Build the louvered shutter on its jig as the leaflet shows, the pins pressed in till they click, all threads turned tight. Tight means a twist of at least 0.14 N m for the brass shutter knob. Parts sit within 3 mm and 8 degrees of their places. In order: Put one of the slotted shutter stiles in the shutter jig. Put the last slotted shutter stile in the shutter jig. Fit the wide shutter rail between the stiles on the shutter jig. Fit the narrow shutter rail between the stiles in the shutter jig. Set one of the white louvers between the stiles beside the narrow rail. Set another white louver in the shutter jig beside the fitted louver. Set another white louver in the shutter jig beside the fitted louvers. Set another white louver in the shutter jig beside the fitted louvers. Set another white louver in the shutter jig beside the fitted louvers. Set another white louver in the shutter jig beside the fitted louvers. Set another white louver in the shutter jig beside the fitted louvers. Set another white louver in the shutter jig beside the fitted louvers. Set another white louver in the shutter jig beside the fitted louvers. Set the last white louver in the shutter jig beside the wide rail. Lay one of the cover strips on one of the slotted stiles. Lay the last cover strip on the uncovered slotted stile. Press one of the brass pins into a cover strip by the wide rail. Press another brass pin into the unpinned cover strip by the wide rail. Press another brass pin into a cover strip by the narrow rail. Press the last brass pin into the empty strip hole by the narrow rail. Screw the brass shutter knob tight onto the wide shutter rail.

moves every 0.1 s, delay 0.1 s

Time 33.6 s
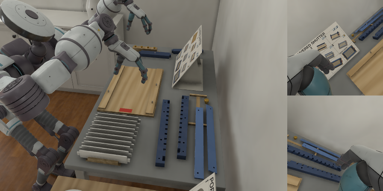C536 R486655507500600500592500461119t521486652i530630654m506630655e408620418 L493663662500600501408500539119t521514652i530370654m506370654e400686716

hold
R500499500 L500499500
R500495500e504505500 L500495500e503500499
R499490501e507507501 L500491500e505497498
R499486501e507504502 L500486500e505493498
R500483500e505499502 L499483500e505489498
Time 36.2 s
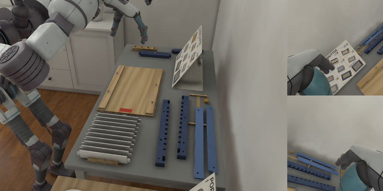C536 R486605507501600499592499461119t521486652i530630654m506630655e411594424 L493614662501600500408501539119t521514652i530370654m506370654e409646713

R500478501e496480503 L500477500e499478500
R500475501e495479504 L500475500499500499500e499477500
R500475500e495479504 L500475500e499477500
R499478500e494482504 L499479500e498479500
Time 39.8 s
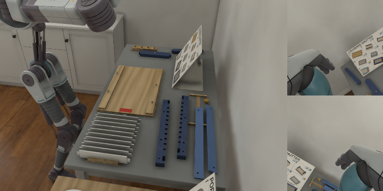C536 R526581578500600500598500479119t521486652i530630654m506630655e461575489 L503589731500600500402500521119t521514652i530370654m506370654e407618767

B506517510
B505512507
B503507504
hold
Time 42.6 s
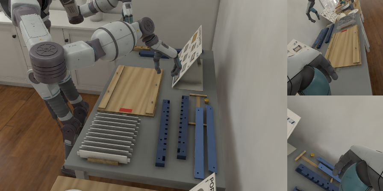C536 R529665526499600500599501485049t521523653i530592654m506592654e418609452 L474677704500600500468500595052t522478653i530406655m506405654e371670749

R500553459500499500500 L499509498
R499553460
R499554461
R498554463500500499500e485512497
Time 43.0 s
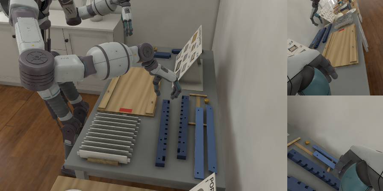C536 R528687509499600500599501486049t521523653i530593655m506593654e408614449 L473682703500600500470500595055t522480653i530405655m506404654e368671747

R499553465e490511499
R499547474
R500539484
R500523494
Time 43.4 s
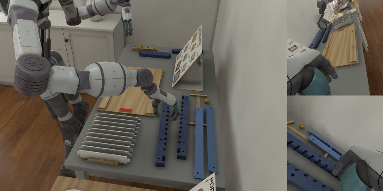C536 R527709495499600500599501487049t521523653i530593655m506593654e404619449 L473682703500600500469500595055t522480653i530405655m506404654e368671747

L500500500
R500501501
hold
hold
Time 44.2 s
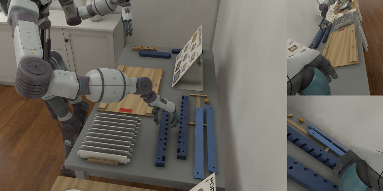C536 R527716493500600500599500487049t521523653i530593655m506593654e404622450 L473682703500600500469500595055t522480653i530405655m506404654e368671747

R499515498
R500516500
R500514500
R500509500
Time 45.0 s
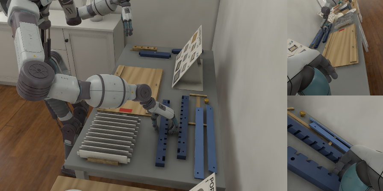C536 R527724493500600500599500487049t521523653i530593655m506593654e404626451 L473682702500600500469500595055t522480653i530405655m506404654e368671747

Rt500501500i500498500m500498500
Rt500505500i500495500m500495500
Ri500495500
Ri500495500m500495500
Rt500503500i500495500m500495500
Ri500495500m500495500
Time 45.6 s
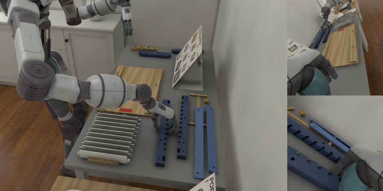C536 R526724493500600500599500487040t522527653i530588655m506588654e404626451 L473682702500600500469500595055t522480653i530405655m506404654e368671747

Rt500499500i500499500m500500499
Rt501514497i500491497m500497498
Rt503530492i500482495m500492497
Rt504540487i500476492m500488496
R500498500t504538487m500488496
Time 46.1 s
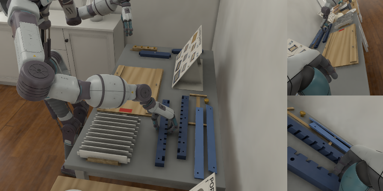C536 R526724493500600500599500486035t522529653i530584654m506585654e404626451 L473682702500600500469500595055t522480653i530405655m506404654e368671747

R499486501t504539487i499474492m500486496e500490497
R497472505i499474491
R489462517
R476466530500500501500
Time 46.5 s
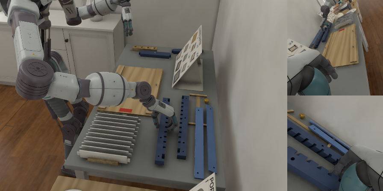C536 R526719493500600500599500486033t522530653i530584655m505584654e403623450 L473682702500600500469500595055t522480653i530405655m506404654e368671747

R468474543
R464482549
R461491553e497504500
R461494554500501501500e501506502
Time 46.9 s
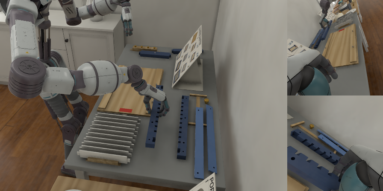C536 R515708509500600500599500486033t522530653i530584654m505584654e399621448 L473682703500600500469500595055t522480653i530405655m506404654e368671747

R460497554e504511504
R461499554e506515507
R460502554e509519509
R461499554500501500500e512520512
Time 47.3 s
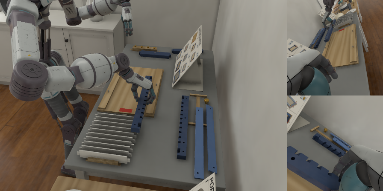C536 R498707531500600500599500485033t522530653i530584654m505584654e400625449 L473682702500600500469500595055t522480653i530405655m506404654e368671747

R460501555e515524515
R461499554500501500500e518527518
R460501554e520530522
R460501554500501501500e522533527
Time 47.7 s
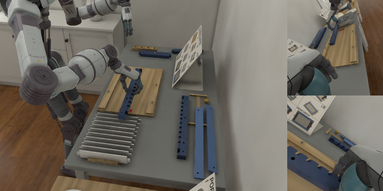C536 R483706554500600500599500484033t522530653i530584654m505584654e405635455 L473682702500600500469500595055t522480653i530405655m506404654e368671747

R461500554e522536532
R461503553e522539536
R462505552e521541540
R465507548500500500500e518539541
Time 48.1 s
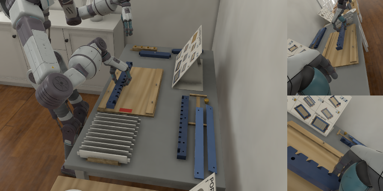C536 R467707576500600500599500483033t522530653i530584654m505584654e414650468 L473682702500600500469500595055t522480653i530405655m506404654e368671747

R474511537e511530533
R483515523e504520522
R492510510t503539486m501487495
hold
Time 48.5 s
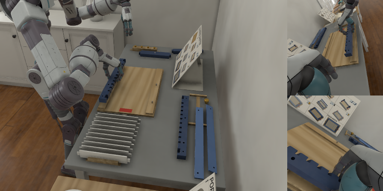C536 R456711591500600500598499483033t522530653i530584654m505584654e419662481 L473682703500600500469500595055t522480653i530405655m506404654e368671747

hold
hold
R501502499
R502504498
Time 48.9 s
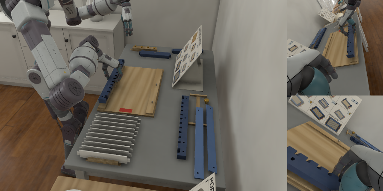C536 R455712592500600500599500483033t521530653i530584654m506584654e419663482 L473682702500600500469500595055t522480653i530405655m506404654e368671747

R501505498
R500504499
R500505500
R500506500
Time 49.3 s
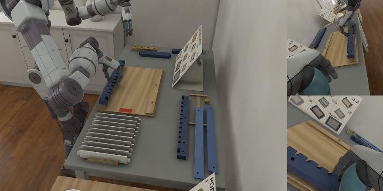C536 R455714591500600500599500483033t521530653i530584654m506584654e418663481 L473682702500600500469500595055t522480653i530405655m506404654e368671747

R500505500
R500502500
hold
hold
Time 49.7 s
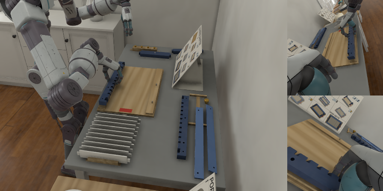C536 R455716591500600500599500483033t522530653i530584654m506584654e417664481 L473682703500600500469500595055t522480653i530405655m506404654e368671747

R500502500
R501505500
R501506500
R501505500
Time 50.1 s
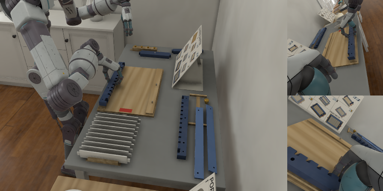C536 R455717591500600500599500483033t522530653i530584654m506584654e417664481 L473682702500600500469500595055t522480653i530405655m506404654e368671747

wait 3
R500501500t501521495i500487497m500493498
Rt500501500i500499500m500499500
Rt500499500i500501500m500501500
hold
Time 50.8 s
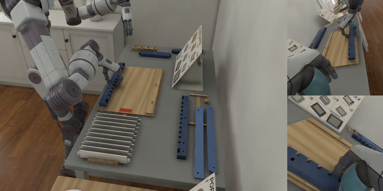C536 R455718592500600500599500483036t521529653i530585655m506585654e416665481 L473682702500600500469500595055t522480653i530405655m506404654e368671747

Rt500500499i500501500m500501500
Rm500501500
Rt500496500i500505500m500505500
Rt500493501i500508500m500508500
Rt500494501m500506500
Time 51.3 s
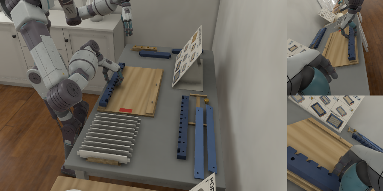C536 R455719592500600500599500483040t521527653i530587655m506587654e416665482 L473682702500600500469500595055t522480653i530405655m506404654e368671747

Rt500498500i500503500m500502500
Rt500501500
Ri500499500
R501493499e506496500
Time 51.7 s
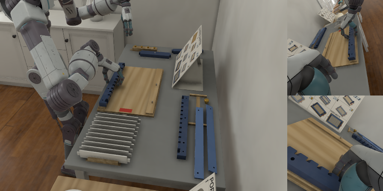C536 R455719592500600500599500483050t521522653i530593655m506593654e416665481 L473682702500600500469500595055t522480653i530405655m506404654e368671747

R501481499e509493500
R506474494
R516475486
R529482473
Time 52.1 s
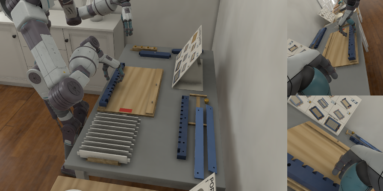C536 R457711590500600500599500483049t521523653i530593655m506593654e419662480 L473682703500600500469500595055t522480653i530405655m506404654e368671747

R540488463e496466469
R547492456e493462466
R550495454e490463469
R549498454e488468473
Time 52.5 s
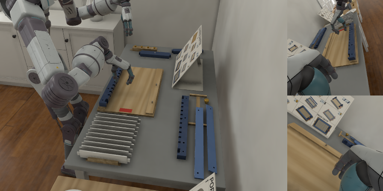C536 R473707574500600500599500483049t521523653i530593655m506593654e417650469 L473682702500600500469500595055t522480653i530405655m506404654e368671747

R549498454500500500500e489471477
R549500454e491475481
R550499454e492477485
R549500454e494481488
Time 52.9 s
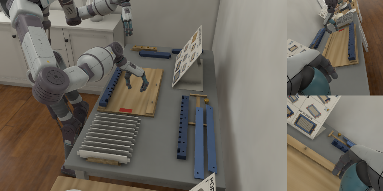C536 R493706555499600499599501483049t521523653i530593655m506593654e413638460 L473682703500600500469500595055t522480653i530405655m506404654e368671747

R549499454e497483491
R548501454e500486493
R550499455e503487496
R549501455e505490499
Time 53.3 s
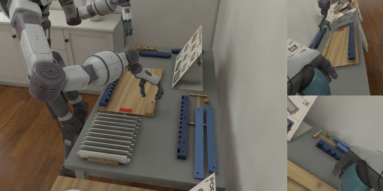C536 R514706536499600500599501483049t521523653i530593655m506593654e412630456 L473682702500600500469500595055t522480653i530405655m506404654e368671747

R549501454e507492501
R549502454e510494503
R549504455e514496505
R548507456e516498508
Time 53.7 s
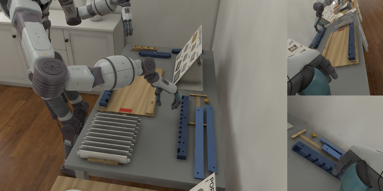C536 R534707517499600500599501483049t521523653i530593655m506593654e415626456 L473682702500600500469500595055t522480653i530405655m506404654e368671747

R546510458e518501510
R538515465e517504512
R524522478e513508511
R512520489
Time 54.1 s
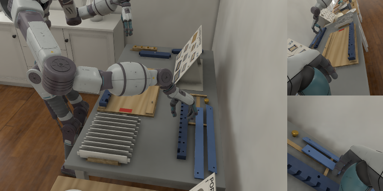C536 R551711500499600500599501483049t521523653i530593655m506593654e423626460 L473682702500600500469500595055t522480653i530405655m506404654e368671747

hold
R500504501
hold
hold
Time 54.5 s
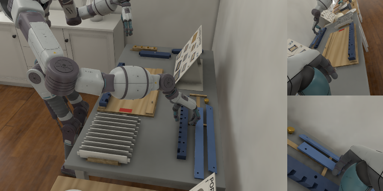C536 R553715499500600500599500483049t521523653i530593655m506593654e425628462 L473682702500600500469500595055t522480653i530405655m506404654e368671747

hold
R500505500
R499509500
R499514501
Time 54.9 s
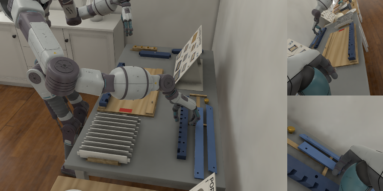C536 R553716499500600500599500483049t521523653i530593655m506593654e425628462 L473682702500600500469500595055t522480653i530405655m506404654e368671747

R500515501
R500516500
R500513500
R500509500
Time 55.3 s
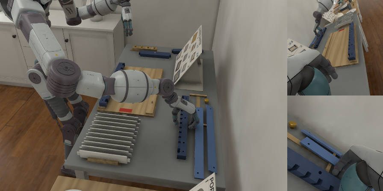C536 R553722499499600500599501483049t521523653i530593655m506593654e425631464 L473682702500600500469500595055t522480653i530405655m506404654e368671747

R500506500
hold
R500502500
hold
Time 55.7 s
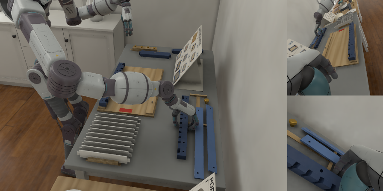C536 R553725499500600500599500483049t521523653i530593655m506593654e425633465 L473682702500600500469500595055t522480653i530405655m506404654e368671747

hold
Rt500502500i500498500m500498500
Rt500505500i500494500m500495500
Rt500505500
Rt500505500i500494500m500495500
